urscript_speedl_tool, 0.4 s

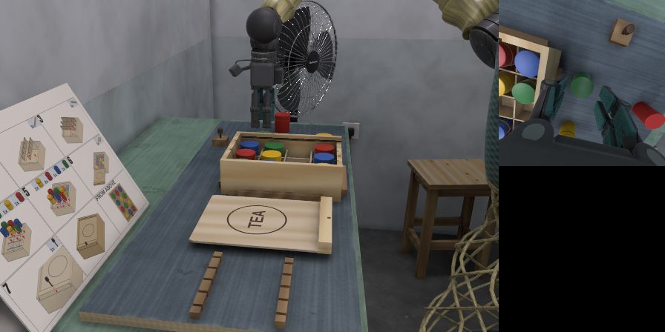R 33 353 1187, -1 100 0, 16 0 99, 57. Base. Camera 469, 0 38 92, 100 1 0

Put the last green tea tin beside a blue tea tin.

speedl(in_tool([0.001, 0.001, 0.071, 0.01, 0.00, 0.00]), a=5)
rq_move(126)
set_base([0.000, 0.000, 0.000])
